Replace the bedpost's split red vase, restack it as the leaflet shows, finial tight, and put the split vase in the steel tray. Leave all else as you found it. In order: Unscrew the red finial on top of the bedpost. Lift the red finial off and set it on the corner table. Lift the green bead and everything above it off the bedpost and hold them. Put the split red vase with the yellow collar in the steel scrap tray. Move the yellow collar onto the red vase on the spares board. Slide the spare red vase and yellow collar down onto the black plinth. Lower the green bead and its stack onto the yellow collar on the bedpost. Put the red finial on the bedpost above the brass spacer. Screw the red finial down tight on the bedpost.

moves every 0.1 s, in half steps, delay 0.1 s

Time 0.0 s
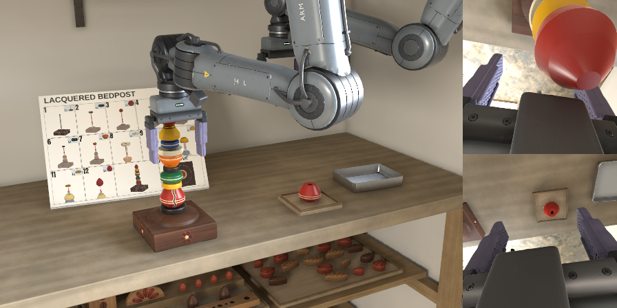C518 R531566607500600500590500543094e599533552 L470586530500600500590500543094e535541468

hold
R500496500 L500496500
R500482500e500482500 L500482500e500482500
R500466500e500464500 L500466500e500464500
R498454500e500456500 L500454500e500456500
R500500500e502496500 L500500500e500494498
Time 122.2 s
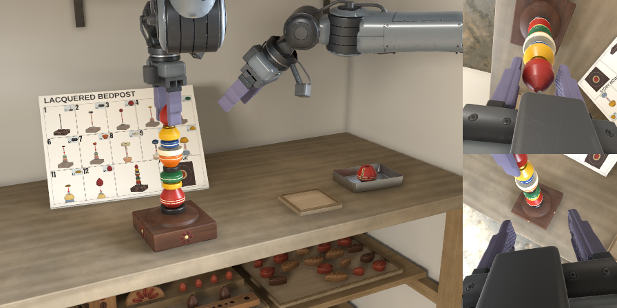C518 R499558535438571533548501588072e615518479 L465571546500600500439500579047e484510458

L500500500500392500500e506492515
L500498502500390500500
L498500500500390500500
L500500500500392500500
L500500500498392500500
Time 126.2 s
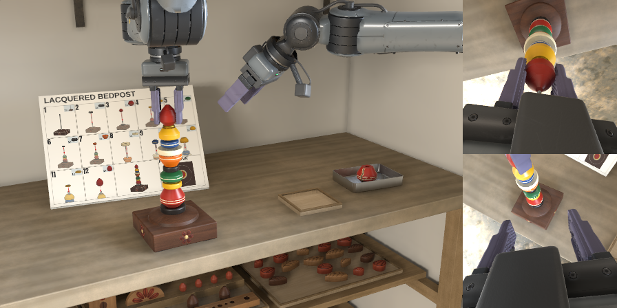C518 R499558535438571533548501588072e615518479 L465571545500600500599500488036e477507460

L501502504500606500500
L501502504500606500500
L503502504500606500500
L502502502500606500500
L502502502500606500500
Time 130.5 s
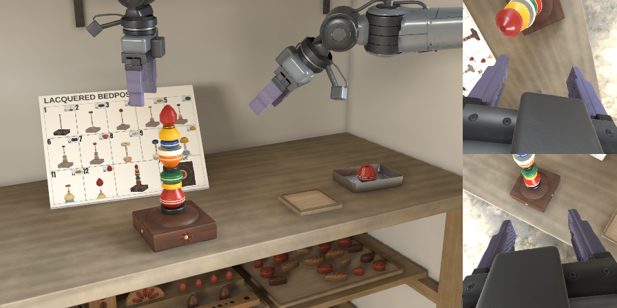C518 R514558526438571533548501588072e632514472 L453555530497599512493512401080e423468459

L458500450512434496500
L470500464508452497500
L480500477504470499500
L490500489504484499500
L495500495502494500500
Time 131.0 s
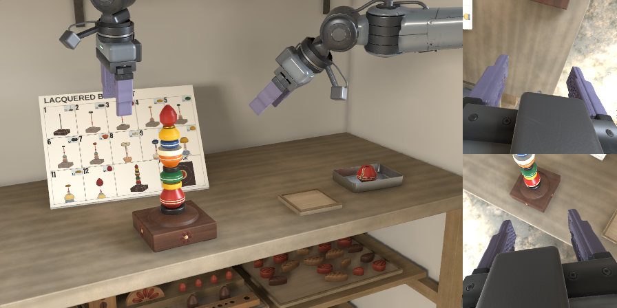C518 R514558526438571533548501588072e632514472 L443555518491598518546520413080e416468442

hold
hold
hold
hold
hold
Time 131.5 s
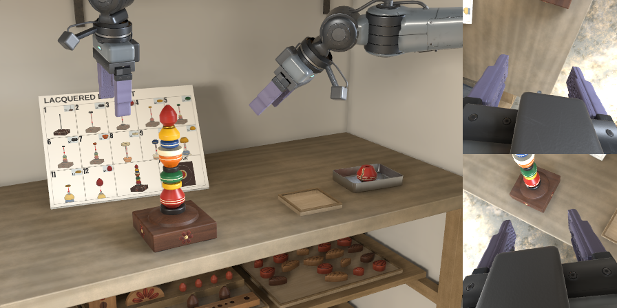C518 R514558526438571533548501588072e632514472 L442555517491598519548521415080e415468441

hold
hold
hold
hold
hold
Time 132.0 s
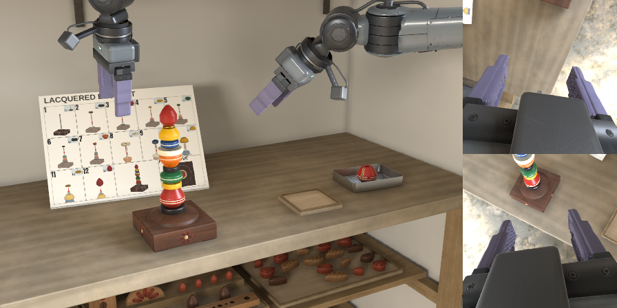C518 R514558526438571533548501588072e632514472 L442555517491598519548521415080e415468441

done
